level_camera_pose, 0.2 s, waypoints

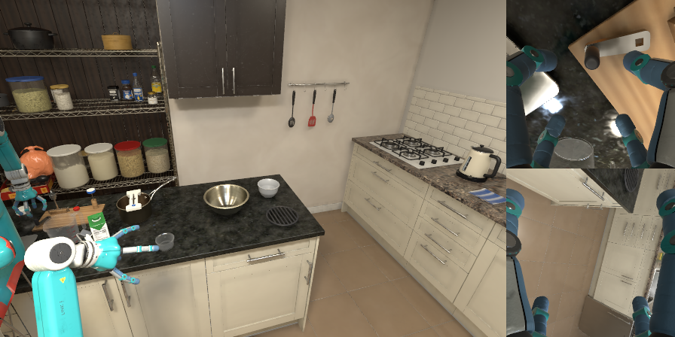R -321 543 549, 46 61 64, 87 -45 -19, 126, tips 0 -73 123, 72 0 123, 0 72 123, -72 0 123. L -1078 777 1064, 2 100 -3, -45 4 89, 75, tips 0 44 123, 44 0 123, 0 -44 123, -44 0 123. Base. Camera 886, 1 44 90, 100 -1 0
R420636387546561564587455481126t500500500i500500500m500500500r500500500 L230694516502600497455504589075t500500500i500500500m500500500r500500500 B500500500

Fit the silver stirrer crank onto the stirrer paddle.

L229695516501600498452502588075
